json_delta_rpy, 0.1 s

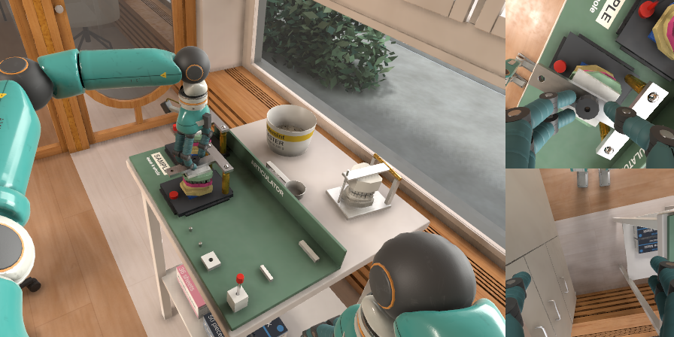R 436 -55 1081, 0 0 -100, 0 100 0, 126, tips 0 -75 146, 12 74 147, -12 74 147. L 430 529 989, 0 0 -100, 80 60 0, 30, tips 0 24 145, 12 -23 147, -12 -23 147. Camera 238 -143 1553, 35 68 -65, 91 -40 7

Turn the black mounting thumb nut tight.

{"left": {"position": {"x": -0.6, "y": 0.3, "z": -0.2}, "rotation": {"roll": 0.0, "pitch": 0.0, "yaw": 12.4}}}
